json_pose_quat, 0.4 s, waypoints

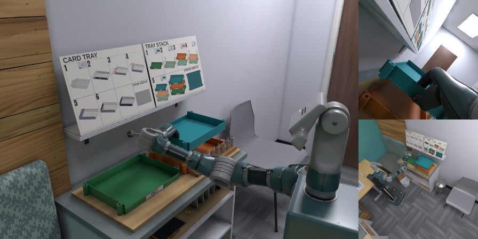R 701 -387 955, 1 -61 -79, 1 -79 61, 4, tips 16 33 124, 21 55 125, 5 49 124, -12 48 122, -28 52 110. Base. Camera 59 750 1566, 43 -83 -36, -89 -46 0
{"arm": {"position": [0.701, -0.387, 0.955], "rotation": [0.324, 0.946, 0.008, 0.004], "gripper": 0.004, "thumb": [0.016, 0.033, 0.124], "index": [0.021, 0.055, 0.125], "middle": [0.005, 0.049, 0.124], "ring": [-0.012, 0.048, 0.122], "little": [-0.028, 0.052, 0.110]}, "base": [0.000, 0.000, 0.000]}

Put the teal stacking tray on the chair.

{"arm": {"position": [0.701, -0.387, 0.962], "rotation": [0.334, 0.942, 0.007, 0.003], "gripper": 0.000, "thumb": [0.017, 0.057, 0.115], "index": [0.020, 0.041, 0.120], "middle": [0.005, 0.048, 0.123], "little": [-0.027, 0.050, 0.108]}}
